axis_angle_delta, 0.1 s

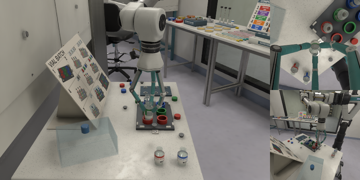R 446 -275 111, 1 0 -100, -100 8 -1, 25, tips 0 -19 199, 16 9 199, -16 9 199. Base. Camera 709 395 536, -27 -85 -45, -95 31 -1

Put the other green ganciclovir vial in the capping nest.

position: -5.6 -5.9 0.8; rotation: -0.32 0.95 0.04 0.5; gripper: 0.9; thumb: 0.0 0.8 -0.3; index: -1.1 -0.6 -0.3; middle: 1.2 -0.8 -0.4
